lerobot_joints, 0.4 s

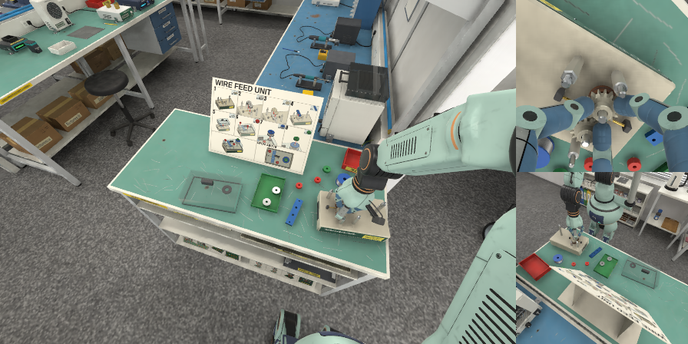R joints -8 22 120 -1 30 -89, 400 61 909, 1 1 -100, -14 99 1, 20, tips 0 -17 146, 17 11 147, -15 9 146. Torso joints 284. Base. Camera 40 232 1525, 55 18 -82, 31 -95 0
{"j1.pos": -8.0, "j2.pos": 22.2, "j3.pos": 120.0, "j4.pos": -0.8, "j5.pos": 30.2, "j6.pos": -89.3, "grip.pos": 14, "thumb_x.pos": 0.0, "thumb_y.pos": -16.8, "thumb_z.pos": 146.3, "index_x.pos": 17.0, "index_y.pos": 10.9, "index_z.pos": 147.1, "middle_x.pos": -15.3, "middle_y.pos": 8.8, "middle_z.pos": 146.1, "t1.pos": 284.3, "forward.pos": 0.0, "left.pos": 0.0, "turn_left.pos": 0.0}

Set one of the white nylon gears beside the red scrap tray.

{"j1.pos": -8.0, "j2.pos": 19.1, "j3.pos": 119.7, "j4.pos": -0.8, "j5.pos": 33.8, "j6.pos": -89.3, "grip.pos": 4, "thumb_x.pos": 0.0, "thumb_y.pos": -7.8, "thumb_z.pos": 141.7, "index_x.pos": 4.1, "index_y.pos": 2.8, "index_z.pos": 140.3, "middle_x.pos": -5.1, "middle_y.pos": 2.9, "middle_z.pos": 140.5, "t1.pos": 284.3, "forward.pos": 0.0, "left.pos": 0.0, "turn_left.pos": 0.0}
